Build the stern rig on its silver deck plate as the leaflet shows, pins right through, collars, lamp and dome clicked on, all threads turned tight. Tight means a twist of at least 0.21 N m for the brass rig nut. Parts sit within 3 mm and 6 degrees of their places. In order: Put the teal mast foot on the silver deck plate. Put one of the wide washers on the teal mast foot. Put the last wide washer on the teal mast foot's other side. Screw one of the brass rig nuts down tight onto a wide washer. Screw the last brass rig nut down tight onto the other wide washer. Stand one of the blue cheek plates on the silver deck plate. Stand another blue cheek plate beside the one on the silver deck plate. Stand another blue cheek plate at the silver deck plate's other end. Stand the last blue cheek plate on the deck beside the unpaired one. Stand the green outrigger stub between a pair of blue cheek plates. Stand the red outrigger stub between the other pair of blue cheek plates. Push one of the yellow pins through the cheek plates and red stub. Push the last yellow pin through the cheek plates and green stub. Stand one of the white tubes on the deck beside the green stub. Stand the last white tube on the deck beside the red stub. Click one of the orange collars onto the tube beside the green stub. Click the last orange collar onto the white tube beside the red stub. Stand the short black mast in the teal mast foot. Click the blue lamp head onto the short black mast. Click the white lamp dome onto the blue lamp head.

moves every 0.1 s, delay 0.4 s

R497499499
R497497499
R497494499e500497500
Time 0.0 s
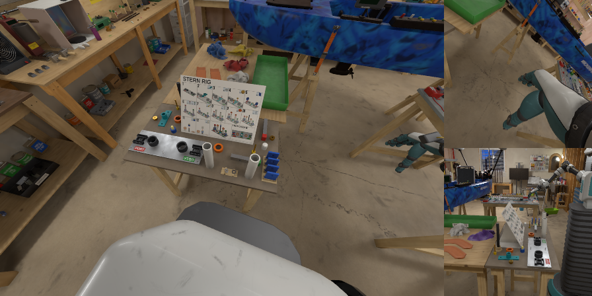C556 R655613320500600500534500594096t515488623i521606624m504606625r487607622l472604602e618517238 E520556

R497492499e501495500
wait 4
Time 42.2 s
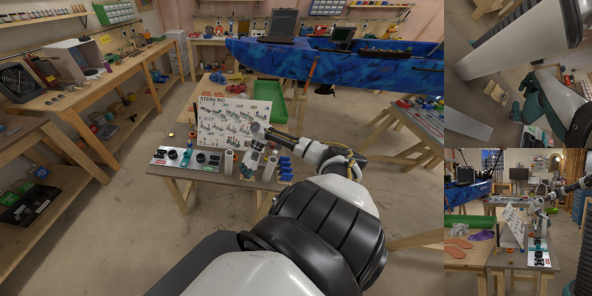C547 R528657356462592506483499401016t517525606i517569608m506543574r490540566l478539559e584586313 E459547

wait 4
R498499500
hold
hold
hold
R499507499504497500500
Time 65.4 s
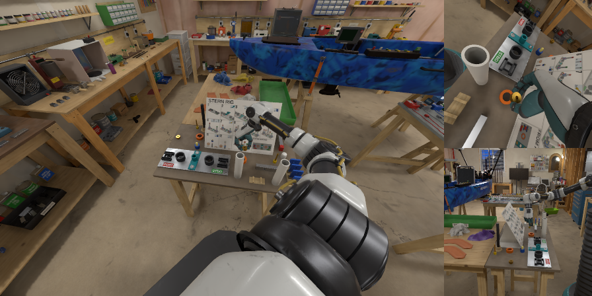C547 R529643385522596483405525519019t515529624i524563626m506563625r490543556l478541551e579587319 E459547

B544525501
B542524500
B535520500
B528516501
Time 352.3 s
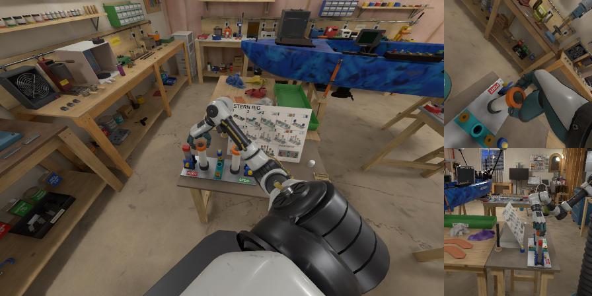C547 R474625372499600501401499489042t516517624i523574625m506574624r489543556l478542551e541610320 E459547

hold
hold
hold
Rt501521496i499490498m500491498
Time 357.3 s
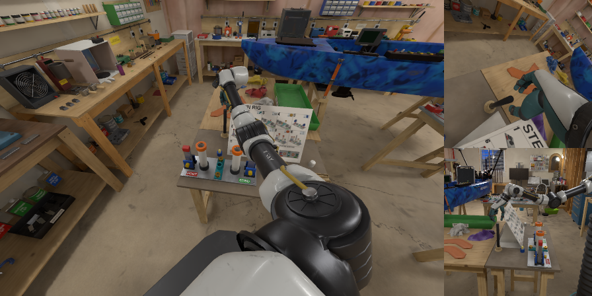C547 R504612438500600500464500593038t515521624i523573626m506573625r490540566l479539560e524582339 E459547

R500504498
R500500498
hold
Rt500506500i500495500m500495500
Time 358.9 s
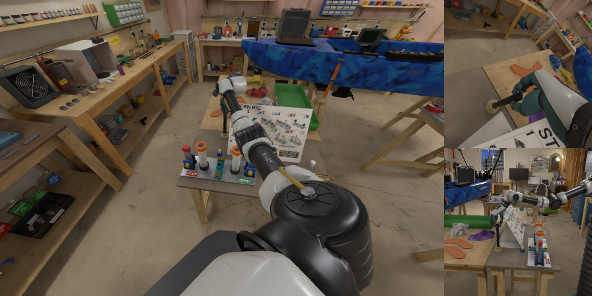C547 R504622438500600500464500593015t515531625i524560626m506561625r490540566l479539560e523585338 E459547

Rt501513497i499493498m500496498
Rt502513496i499492497r500500497l501501497
Rm499495498r500500497
Ri498492497l500500498
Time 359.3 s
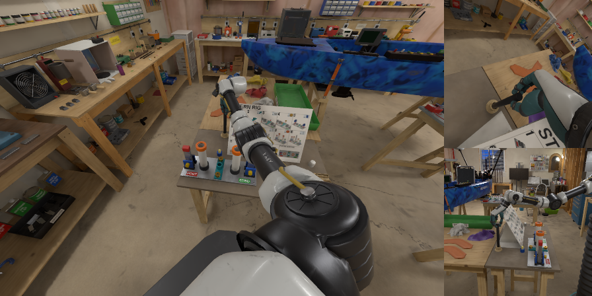C547 R504622438500600500464500593013t514532625i524559626m507560625r490540565l478539559e523585338 E459547

Rt503513496r500500497l500500498
R500493497i498491497m500495498l500500498
R500485497t503514496r500501497l500501498
R500477498l500501498
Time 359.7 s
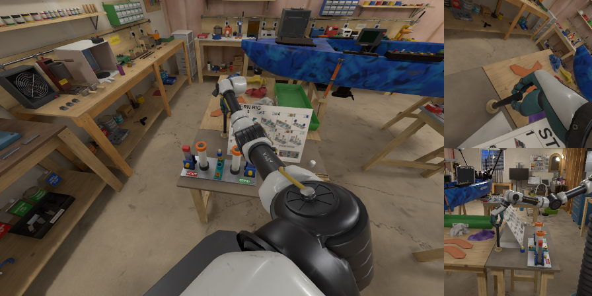C547 R504622438500600500464500593012t514532624i525559626m506560625r490540561l479540555e523585338 E459547

R500474498m500495498r500501498l500501498
R498476495500497501500t502515496r500501498
R495480489500491502500i497490497m500494498l500501499
R493482481500484503500r499501499
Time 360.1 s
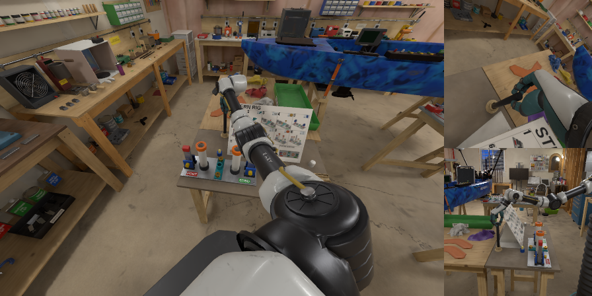C547 R504619438500600500464500593012t515533624i525559626m506560625r490540558l479540553e524585338 E459547

R492483473500479503500t503515495r499502499
R493484466501474503500t503516495i498489496m499494497
R493486460502470502500
R494488455502468501500
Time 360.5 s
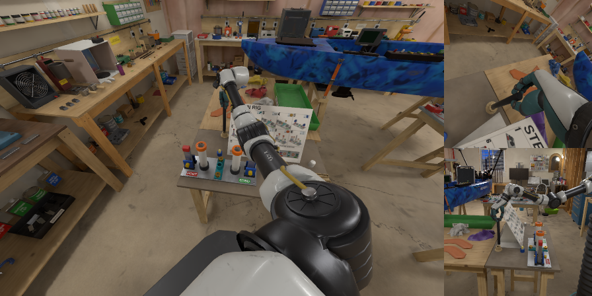C547 R503610436498600500457499590012t514533625i524559626m506560625r490541556l478542551e525583338 E459547

R495490453502468500500
R495492451501468499500
R495494448501468498500
R495497445501468498500
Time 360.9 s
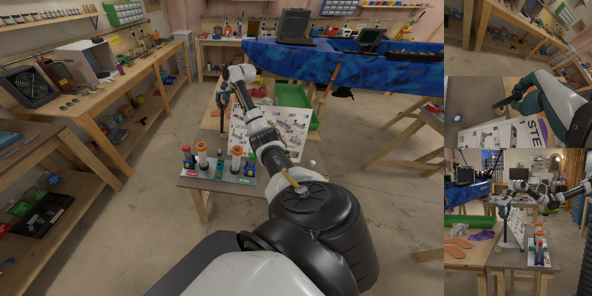C547 R500605423495600501427496568012t514533625i524559626m506559625r490543556l478542551e536588336 E459547

R495500443501468498500
R496503442500468498500
R496505442499469498500
R497506447498473499500
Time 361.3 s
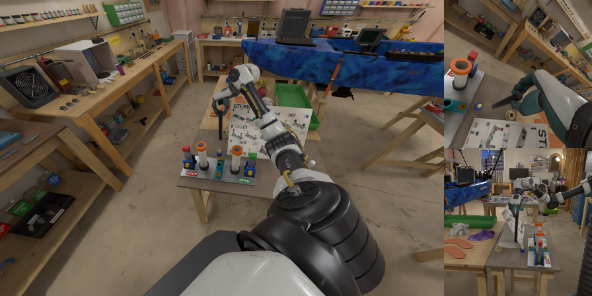C547 R498603403498600502405497530012t514533625i525559626m506559625r490543556l478542551e550590332 E459547

R497506454498477499500
R498506464498482499500
R498505475498487500500
R498503485498493500500
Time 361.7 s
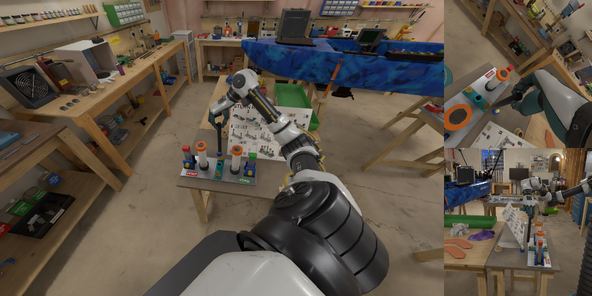C547 R496605381500600503401500487012t514533625i525559626m506559625r490543556l478542551e563588328 E459547

hold
hold
hold
Ri497488496
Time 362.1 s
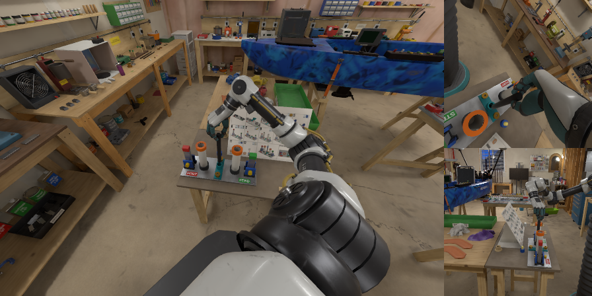C547 R496608368500600501406500465012t514533625i525559626m506559625r490543556l478542551e568587326 E459547

hold
hold
hold
hold
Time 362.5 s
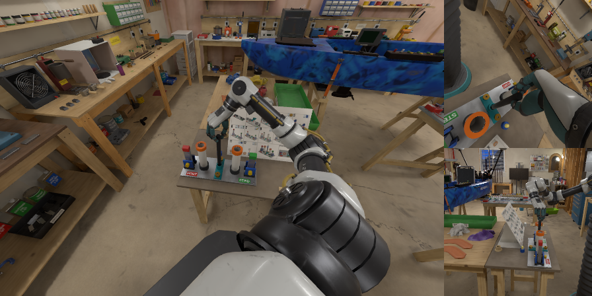C547 R496608367501600500407500464012t514533625i524559626m506559625r490543556l478542551e568587326 E459547

R499499500
hold
hold
hold
R499501499499500501500
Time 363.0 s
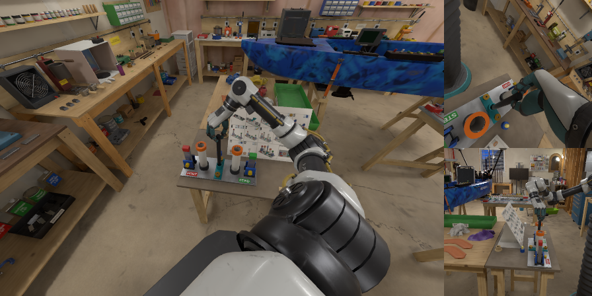C547 R496608367500600500407500464012t514533625i524559626m506559625r490543556l478542551e568587326 E459547

R500503500497500501500
R500503500
Ri497488495m501495498
hold
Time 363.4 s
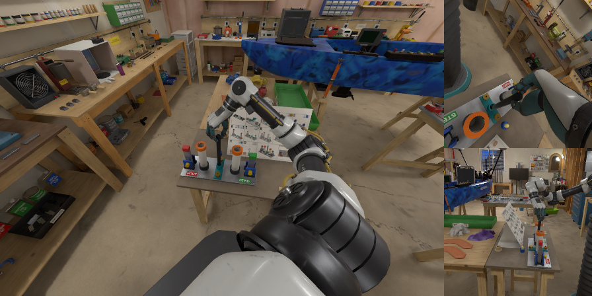C547 R495608368500600500407500464012t514533625i524559626m506559625r490543556l478542551e568588326 E459547

hold
hold
R500500499
R500502499500500499500
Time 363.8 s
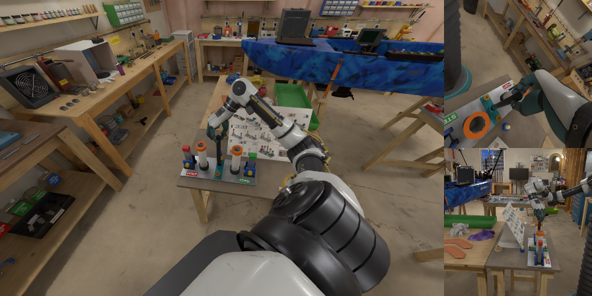C547 R495610368499600497407498464012t514532625i523559626m506559625r490543556l478542551e567588326 E459547

R500505499
R499507499
R499511499
R499513499
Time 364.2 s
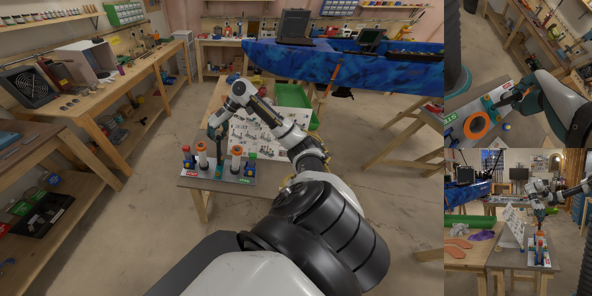C547 R496610368500600497407499464012t514532625i523559626m507560625r490543556l478542551e567588326 E459547

R500514499
R500512499
R500506499
R499501498
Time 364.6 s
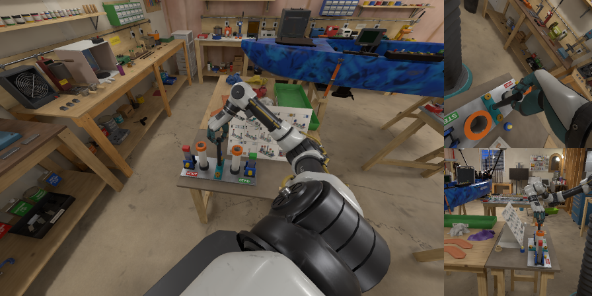C547 R496614368500600497407499464012t514532625i523559626m507560625r490543556l478542551e567590325 E459547

hold
hold
hold
Rt501508498i499494498m500498499
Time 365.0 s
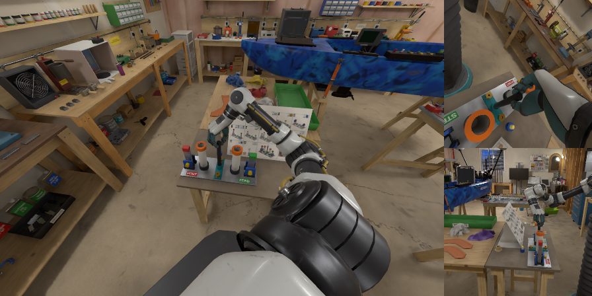C547 R496618368500600497407499464012t514532625i523559626m507559625r490543556l478542551e567592324 E459547

Rt500501500i500499500m500499500
Rt500498500i500502500m500502500
Rt500496500i500504500m500504500
Rt500492499i500511499m500510500r500499502l500499501
Rt501492499m500510500r501497503l500500503
Rt501496499i500506499m500505500r500498506l500499503
Rt501500500i500501500r500499504l501498506
R499493499i500499500r500500503
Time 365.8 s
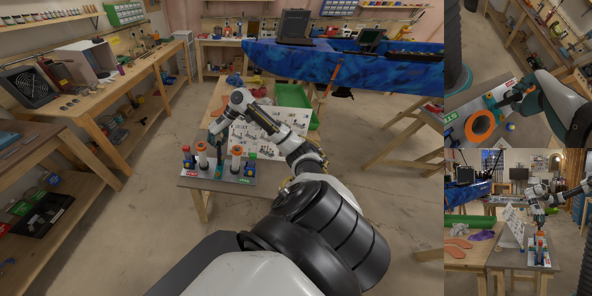C547 R496618368500600497407499464018t514529625i523562626m507562625r490543556l478542551e567592324 E459547

R499484500r500500502l500500503
R498480505501499503500t500491500i500509500m500509500r500500502l500500502
R494485513502497507500i500509500r500500502
R493501523503496510500r500500502
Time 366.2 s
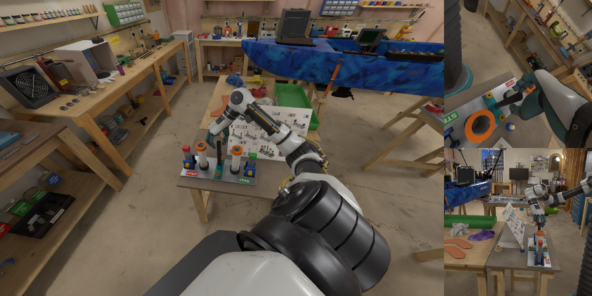C547 R496618368500600497407499464031t515524624i524570625m507569625r490541561l478540556e567592324 E459547

R495521532505497512500r500500502
R500538536506499511500r500500502l501500501
R505548535507500509500
R507554531508501507500
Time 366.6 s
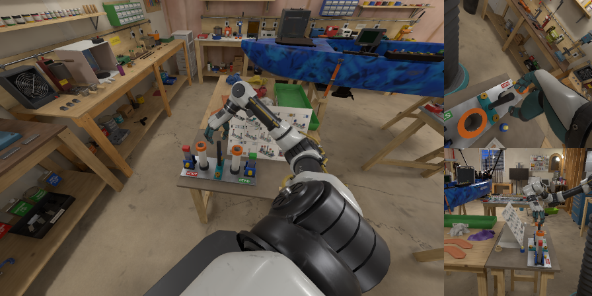C547 R494613372494600498408494462045t515517624i524577625m507577625r490540564l478540559e566590326 E459547

R507556525508502505500
R505552519507502503500
R502544513507501502500
R500533508505501502500
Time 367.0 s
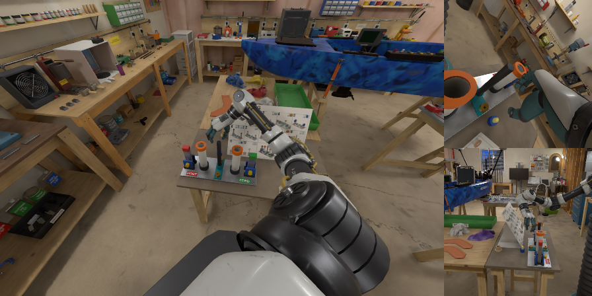C547 R494629386480598506410484459048t515515624i524578625m507578625r490540566l479539560e559596325 E459547

R499524504504501501500
R499514501
hold
hold
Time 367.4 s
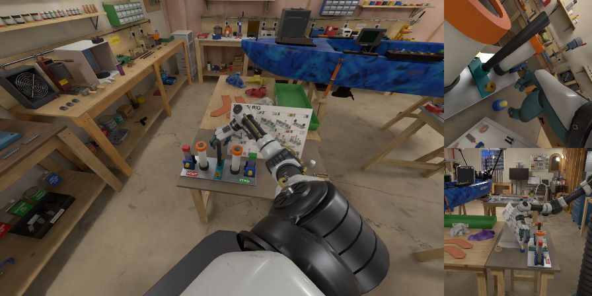C547 R496649394475596515410483459048t515515624i524578625m507578625r490540566l479539560e552601324 E459547

hold
hold
hold
hold
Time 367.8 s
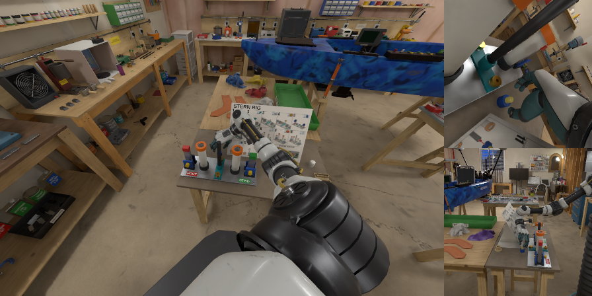C547 R495655395475595517410483460048t515515624i524578625m507578625r490540566l479539560e549603324 E459547

hold
R501498498
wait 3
R500507499
R500515499500500501500
R499518498
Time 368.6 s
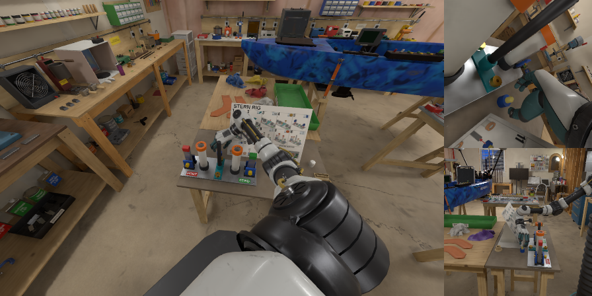C547 R496655395475595517410483460048t515515624i524578625m507578625r490540566l479539560e549603324 E459547

R499516498
R500513498
R500511498
hold
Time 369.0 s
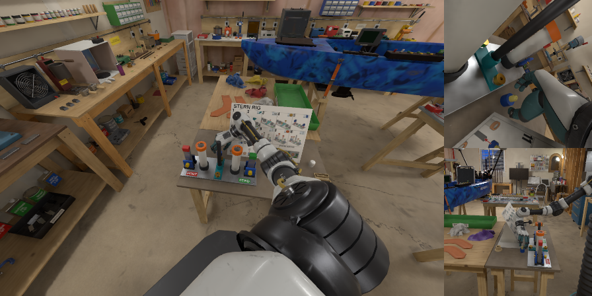C547 R496659395474595517410483460048t515515624i524578625m507578625r490540566l479539560e548604324 E459547

hold
R500500498
Rt500504500i500495500m500496500
hold
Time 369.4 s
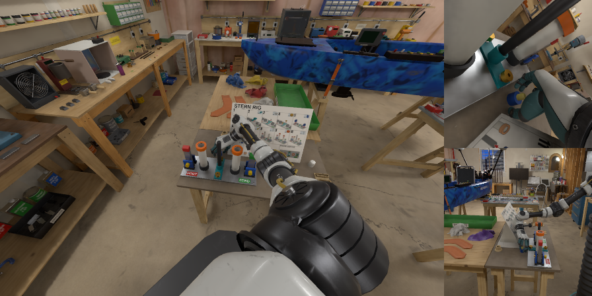C547 R496665395474595517410483460047t515516624i524578625m507578625r490540566l479539560e544604324 E459547

Ri500495500m500496500
Rt501504500i500495500m500496500
Ri500495500m500496500
Rt501499500i500495500m500496500
Ri500495500m500496500
